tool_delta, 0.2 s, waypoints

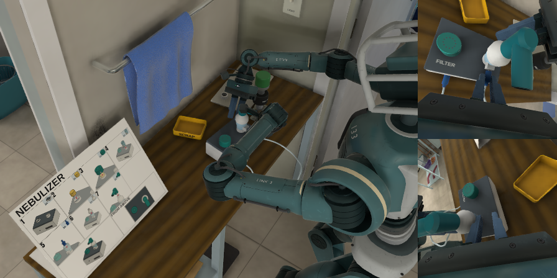R 96 1088 1113, -24 78 -57, -68 28 68, 22. L 159 1091 1042, -21 84 49, 63 -26 73, 12. Base. Camera 1196, 0 74 68, 100 -1 0

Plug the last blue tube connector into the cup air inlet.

R497489505504499499502 L516498506500505499495 B500500500
